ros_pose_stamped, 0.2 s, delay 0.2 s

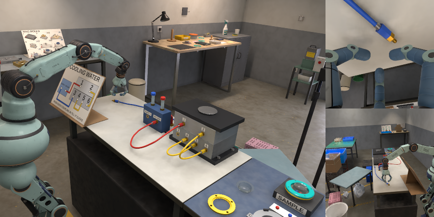R 653 161 899, 0 26 -97, -67 71 20, 36, tips 0 -26 133, 23 13 133, -23 13 132. Base. Camera -362 -1371 1612, 64 66 -40, 74 -67 7
pose: {position: {x: 0.6534, y: 0.1605, z: 0.8994}, orientation: {x: -0.359, y: 0.924, z: 0.124, w: 0.045}}
gripper: {position: 0.0360}
thumb: {thumb_x: 0.0000, thumb_y: -0.0260, thumb_z: 0.1326}
index: {index_x: 0.0226, index_y: 0.0130, index_z: 0.1327}
middle: {middle_x: -0.0227, middle_y: 0.0128, middle_z: 0.1325}
base: {forward: 0.0000, left: 0.0000, turn_left: 0.000}

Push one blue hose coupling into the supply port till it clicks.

pose: {position: {x: 0.6519, y: 0.1527, z: 0.9065}, orientation: {x: -0.475, y: 0.871, z: 0.122, w: 0.004}}
thumb: {thumb_x: 0.0000, thumb_y: -0.0267, thumb_z: 0.1327}
index: {index_x: 0.0226, index_y: 0.0129, index_z: 0.1328}
middle: {middle_x: -0.0232, middle_y: 0.0133, middle_z: 0.1330}
base: {forward: 0.0001, left: 0.0000, turn_left: 0.000}
